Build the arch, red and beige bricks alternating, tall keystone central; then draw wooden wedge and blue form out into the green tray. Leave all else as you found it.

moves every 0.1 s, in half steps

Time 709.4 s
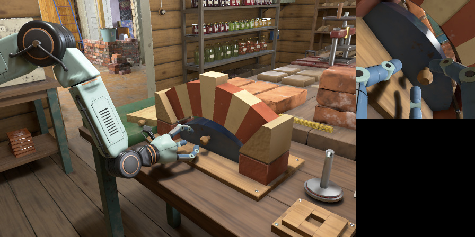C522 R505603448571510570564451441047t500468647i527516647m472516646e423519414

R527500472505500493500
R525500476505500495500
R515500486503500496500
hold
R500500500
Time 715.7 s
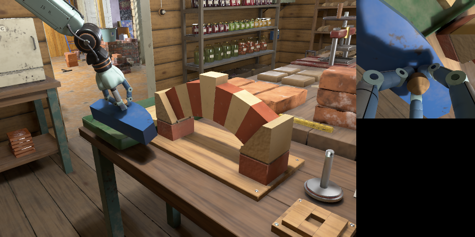C522 R447578474525594523593483468007t500490643i511506645m490507645e368465433

R432498584
R434500584499500504500t501519488i466486472
R438502587499502506500t501519489m534481469
R448506588497502504500t501519489
R456510590497500504500t501518489
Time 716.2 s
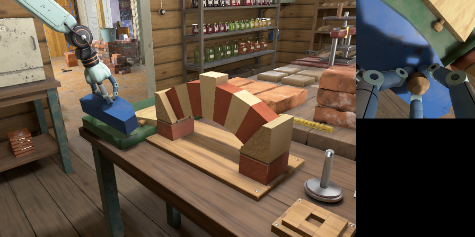C522 R430579498523595520593484468007t500490643i511506645m490507645e364466440

R470510576499500504500
R487510552t501518489i466487471
R495504528t501518489
Rt501518489
Rt501518490m535482469
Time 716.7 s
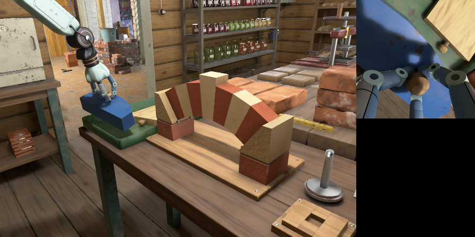C522 R426582510522596520594485468007t500490643i511506645m490507645e366469446

Rt501517490
Rt501517490
Rt501517490
R504502503498500502500t501517490i465487471
R511514508493502505500t501517490m535482468
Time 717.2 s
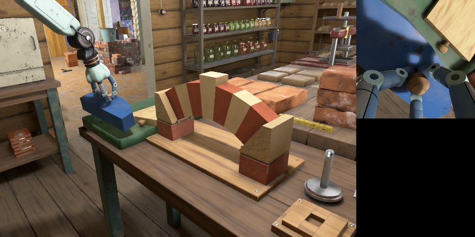C522 R426583511521596519594486468007t500490643i511506645m490507645e367469447

R514526511487504506500t502517490
R514530513484506507500t502517490
R512532512484506507500t502516491i465487470
R510534510483506507500t502516491
R507536507483506507500t502516491
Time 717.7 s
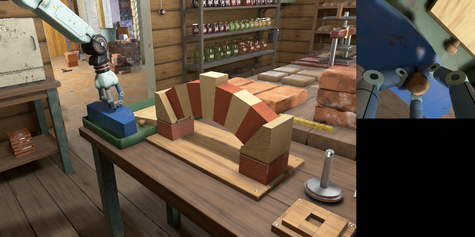C522 R430593514515599502593487465007t500490643i511506645m490507645e374479457

R505540505484506507500t502516491
R504538503487506506500t502516491
R502530500493502503500t502516492
R498518500t502515492
R498504500t502515492i465488470
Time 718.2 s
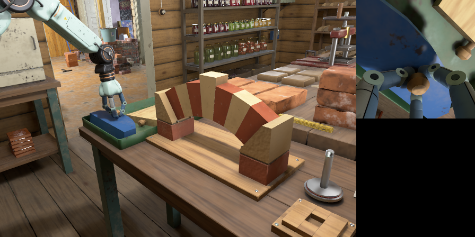C522 R430602514511599494592488464007t500490643i511506645m490507645e379487464

Rt502515492
Rt502515492
Rt502515492
R500500500t501508496i480492487m521490486
Rt500500499i499500500m501500500
R498496500t500498500i502501500m498501500
R498494500t500496500i503502500m497502500
R500492500t500489501i509506500m490505500
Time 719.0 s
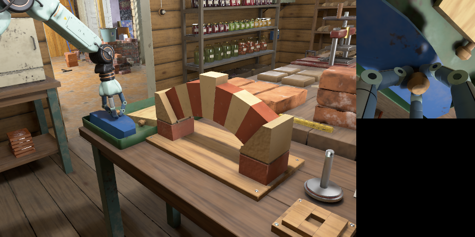C522 R430602514511599494592488464014t500487644i514508646m487509646e379487464

R500490500t500473502i521513500m478512500
R500490498t500472502i527516499m471515499
R500490498t500482501i519511500m482510500
R498482500i507504500m494503500
R496464501i499499501
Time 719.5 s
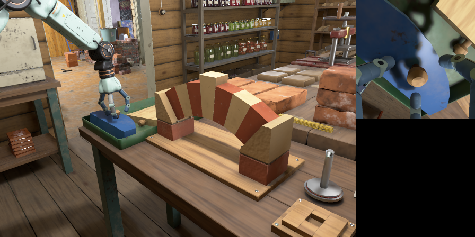C522 R430598514511599494592487464073t500458646i539523646m461523646e378485463

R492442499
R487420496503500496500
R482408487508500491500
R476406477510500488500
R469410468513500486500
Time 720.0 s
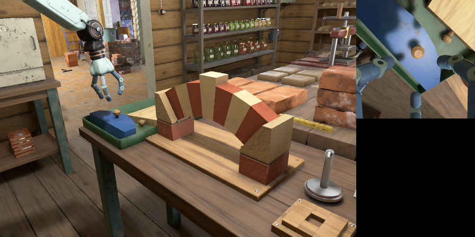C522 R426577511517598500591484463070t500457646i537521647m462522646e368473452

R463422459512500488500
R461438459510500490500
R465458467505500493500
R477476480503502496500
R491492492
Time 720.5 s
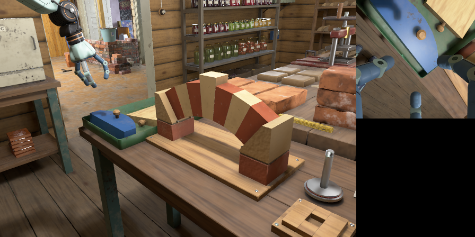C522 R417562502526596508590479461070t500457646i537521647m462522646e355462435

R498500500500500500500
hold
hold
hold
hold
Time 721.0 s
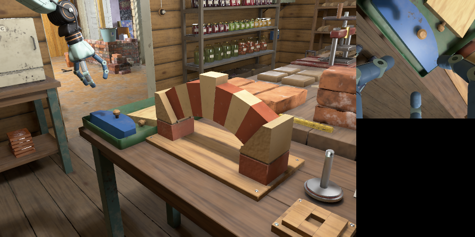C522 R417562502526596508590479461070t500457646i537521647m462522646e354461435

hold
hold
hold
hold
hold
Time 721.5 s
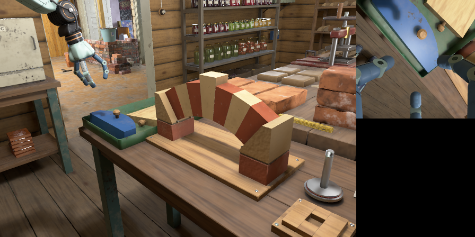C522 R417562502526596508590479461070t500457646i537521647m462522646e354462435

done
